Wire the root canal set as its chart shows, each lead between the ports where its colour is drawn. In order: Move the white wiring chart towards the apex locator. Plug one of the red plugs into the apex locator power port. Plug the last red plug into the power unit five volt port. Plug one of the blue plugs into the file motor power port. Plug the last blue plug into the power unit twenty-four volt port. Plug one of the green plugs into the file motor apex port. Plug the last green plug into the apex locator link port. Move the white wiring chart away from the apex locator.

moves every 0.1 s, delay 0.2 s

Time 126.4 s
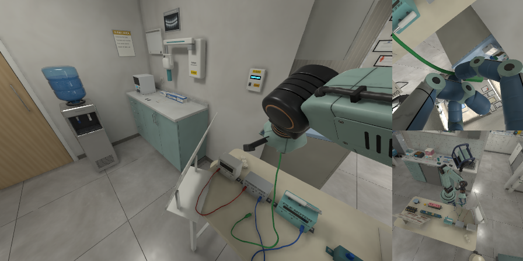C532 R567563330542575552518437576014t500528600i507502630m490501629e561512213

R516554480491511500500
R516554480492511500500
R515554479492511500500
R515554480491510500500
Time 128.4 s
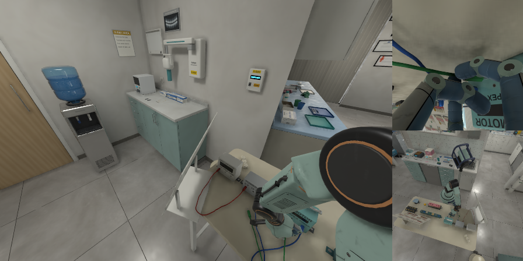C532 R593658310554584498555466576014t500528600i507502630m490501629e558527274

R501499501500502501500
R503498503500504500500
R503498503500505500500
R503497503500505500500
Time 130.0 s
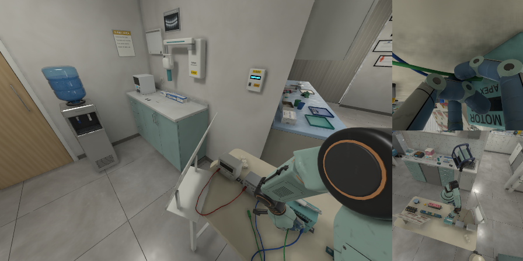C532 R599656314555583491565464567014t500528600i507501630m490500629e560529276

R505501505503498497500
R506501505502498498500
R506500505501499498500
R505500506501499498500
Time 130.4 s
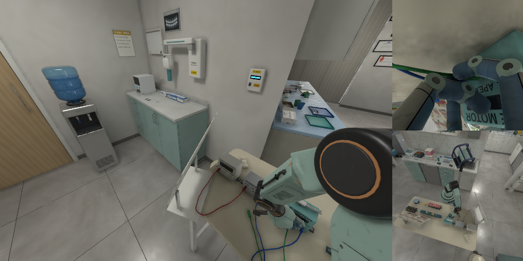C532 R600656316559581496561458568014t500528600i506499629m489498628e559529277

R506500506502499498500
R507500506501499498500
R507500507
R507501508t500499499i494505500
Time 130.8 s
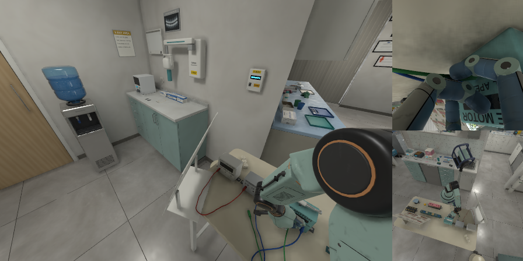C532 R602656317561579499559455567015t500528600i506495627m489497627e560530278

R507501508
R507501507i495507501
R508500508t500500501i494506500
R509501509
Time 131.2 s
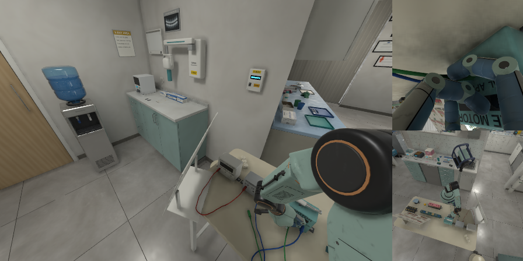C532 R603656319562578499558455568016t500527599i505493626m488495627e560530279

hold
hold
R505500506
R504500504
R502501502
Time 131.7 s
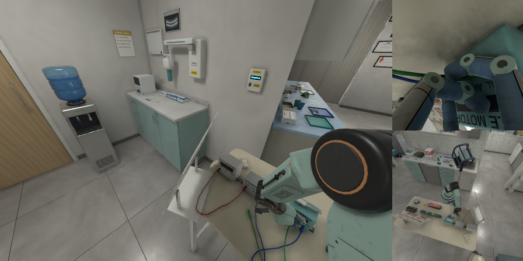C532 R604656320562578499558455568019t500527600i505490624m488492625e561531280

R501501501
R500500500
R499500500
R499500499
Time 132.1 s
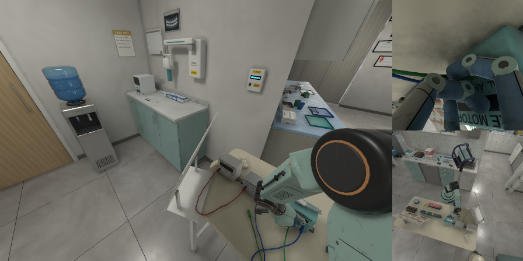C532 R603656319562578499558455568017t500527600i505493626m488495626e560530279

R498500498
R497500497
hold
hold
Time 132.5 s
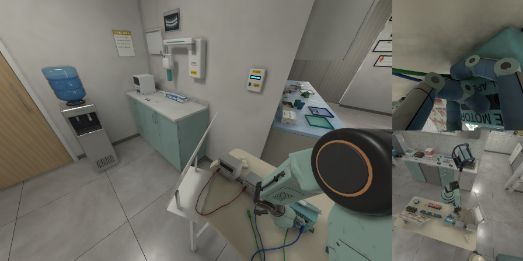C532 R602656318562578499558455568014t500527600i506497628m489499629e559530278

Rt500501502i494502498
Rt500500499i494503499
Rt500496504i502504504m505501501
R500499500t500472525i512511504m494507503
R501498502t500456532i513512504m493508503
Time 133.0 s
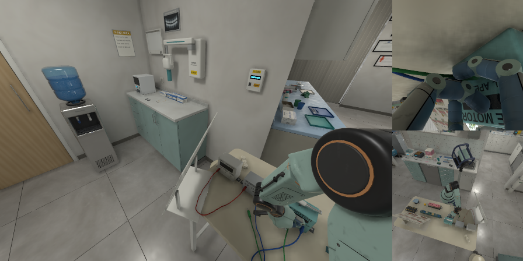C532 R601656317562578499558455568014t500527600i506499629m489502630e559530278

R501496504i512512502m493509502
R499493504t500476510i504504500
R497489503t500484506i499499499m500501500
R495484504t500489504i497498500
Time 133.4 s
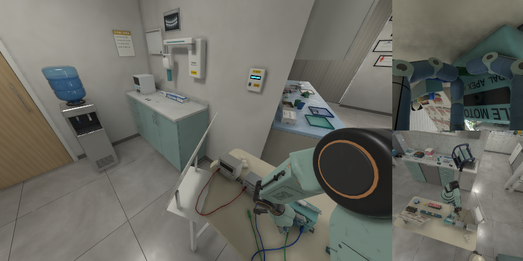C532 R601655318562578499558455568019t500488629i518511633m483510633e559529277

R491479506t500496502m502498500
R487475506t500504499
R484483503499497504500m501499500
R481499499498493510500t500504499
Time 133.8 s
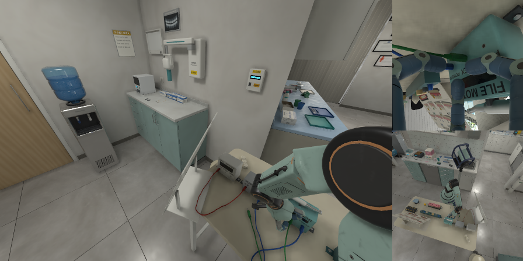C532 R598647320562579499558455568025t500476634i516509633m484510633e558526273

R480509497498490514500
R477511498498488516500
R476510499499486515500
R476508500501486514500
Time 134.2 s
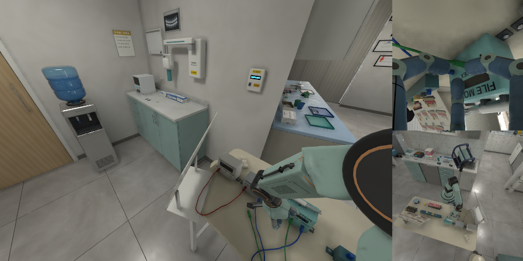C532 R589647320549587503556466576021t500481633i516509633m484509633e557522266

R477507501502486514500
R478507502503486513500
R479506503505487511500
R481505503506487510500
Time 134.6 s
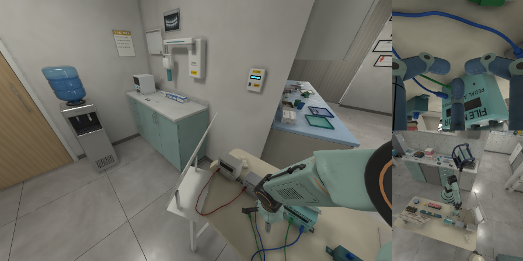C532 R578650320529595513544475586021t500481633i516509633m484509633e557520262

R483503503507487508500
R486503504507487506500
R488503504508488505500
R490503504509489503500
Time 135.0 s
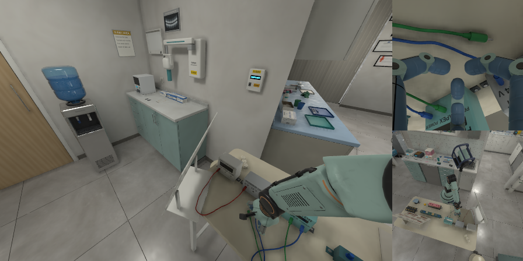C532 R570652322513596526530471591021t500481633i516509633m484509633e558519259

R493502504509490501500
R496502503508491500500
R498502502507493499500
R499502501505495498500
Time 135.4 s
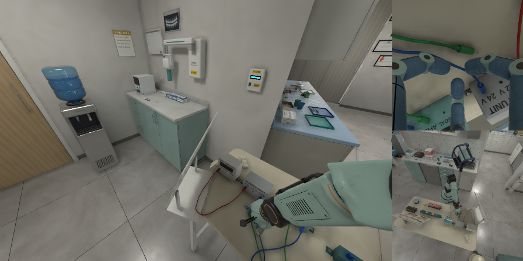C532 R566653325505592539517461590021t500481633i516509633m484509633e558519259

R501501501504496498500
R501500500503497499500
R501500500502499499500
hold
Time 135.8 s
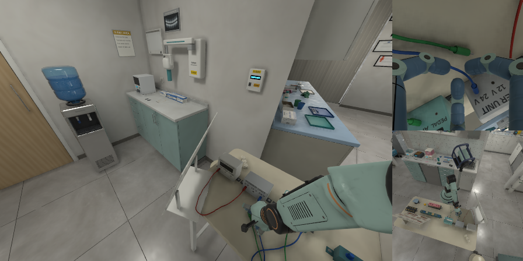C532 R566653325503589546509454588021t500481633i516509633m484509633e559519259

hold
Rt500502502
Rt500506506
Rt500512499
Rt500518491
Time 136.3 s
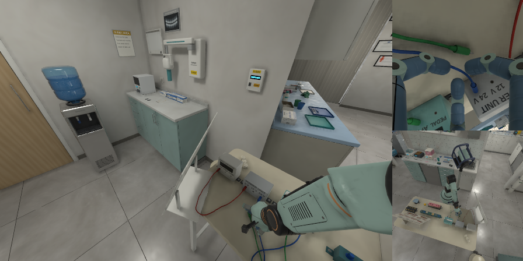C532 R566653325504588547508453588020t500482634i516509633m484509633e559519259

Rt500517490
Rt500516489
Rt500515488
Rt500514487
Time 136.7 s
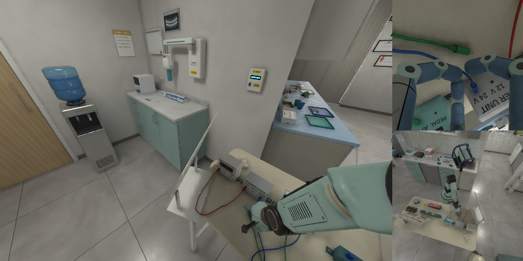C532 R566653325504588547508453588008t500500629i516509633m484509633e559519259

Rt500513486
Rt500512486
Rt500509488
Rt500505492
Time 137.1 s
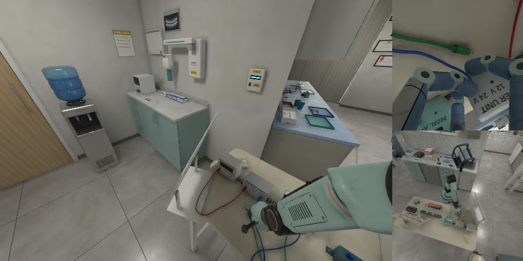C532 R566653325504588547508453588020t500518613i516509633m484509633e559519259

R500501500
R497508498499499500500
R494516497497498500500t500501500
R494520498
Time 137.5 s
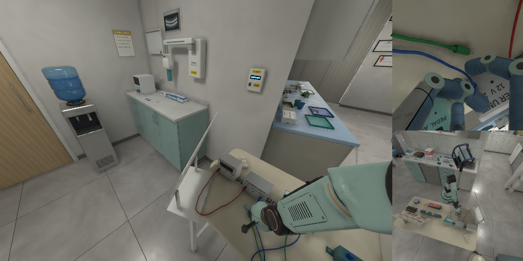C532 R566653325504588547508453588026t500527601i516509633m484509633e559519260

R496519499498499500500t500501502
R497514499t500500501
R499508499t500499498
hold
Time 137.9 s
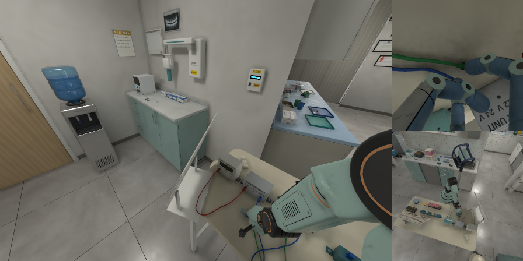C532 R564661324503590544506456590027t500528602i516509633m484509633e559523267

hold
Rt500500499
hold
Rt500500501i494497502m506496502
Ri493496500m506496501
Rt500501502i489494492m510493492
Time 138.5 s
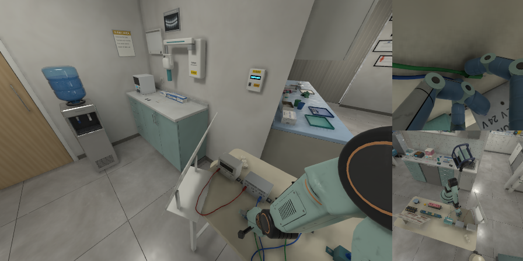C532 R564663324503590544506456590027t500528599i516509633m484510633e559524269

Rt500501502i490494492m510493492
Rt500500501i490494491m510493492
Rt500499498i489497491m510494491
Ri488500490m510495491
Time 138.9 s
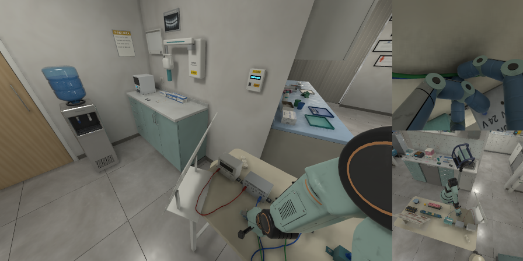C532 R564663324503590544506456590016t500528601i508503630m490505631e559524269

Ri488501492
Rm510498493
hold
hold
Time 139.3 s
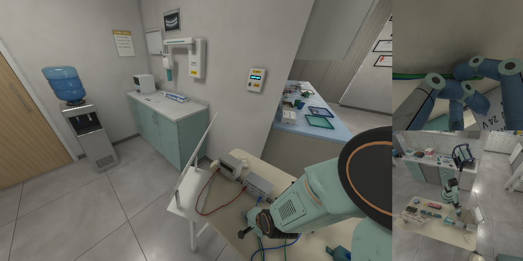C532 R564663324503590544506456590013t500527599i507500627m491502629e559524269

R500493500
R499486503
R494483515501503503500
R488481529503506505500
R483479539503508506500
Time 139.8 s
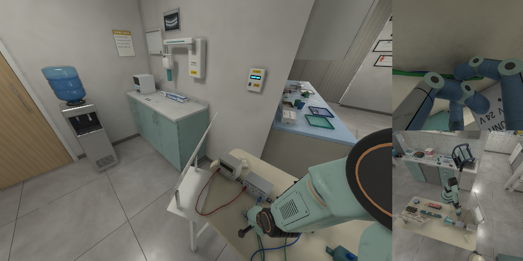C532 R564660325503590544506456590013t500527600i507500627m491502629e559523266

R480478542502509507500
R479480539501510507500
R479483536500511506500
R480487532499512505500
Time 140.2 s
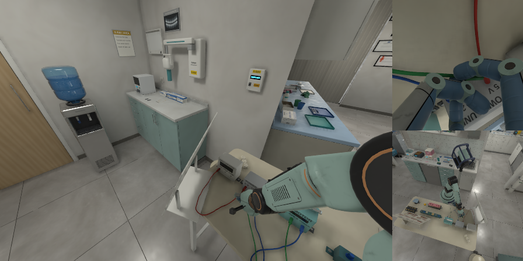C532 R557651340500589546520454587013t500527599i507500627m491502629e556522265

R481491529498513503500
R483496526498513503500
R484501524498514502500
R485506521497515501500
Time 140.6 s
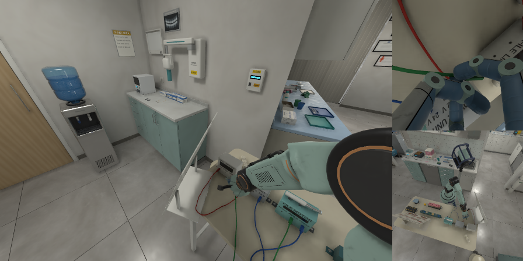C532 R548645354501589545538458583013t500527599i507500627m491502629e553524269

R486511519497515499500
R488515515497514498500
R489518511498514498500
R492517508499511498500
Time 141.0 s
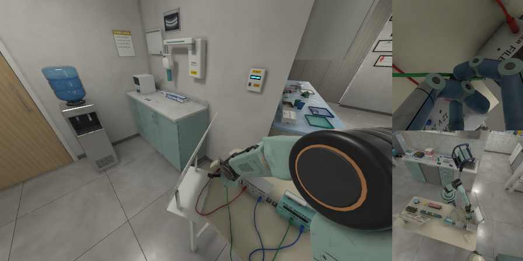C532 R542648363509591539556463574013t500527600i507500628m491502629e548529277

R494515505499509498500
R496511503499506498500
R497508502499504498500
R498504501
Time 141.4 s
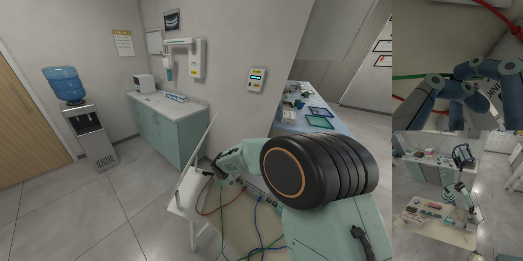C532 R538655367519592534567463564013t500527599i507500627m491502629e544536285

hold
hold
hold
R502500500500502500500
R503499501499505501500
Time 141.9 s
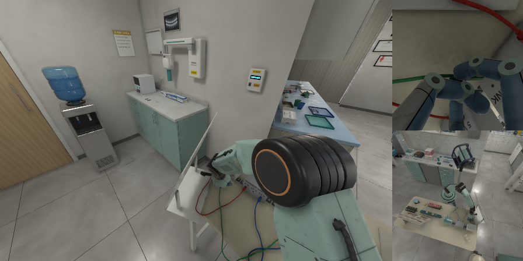C532 R537657367521592532569462562013t500527600i507500627m491502629e542539287

R504499501499506501500
R504499501499505500500
R503500501500505500500
R503499502500506501500
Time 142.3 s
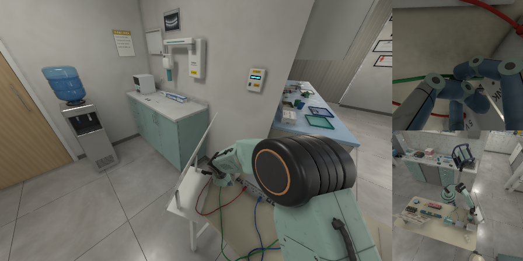C532 R539657367522593530572463559013t500527599i507500627m491502629e542539287

R504499502499506501500
R504499502499505500500
R505500502500505500500
R505500503500505500500
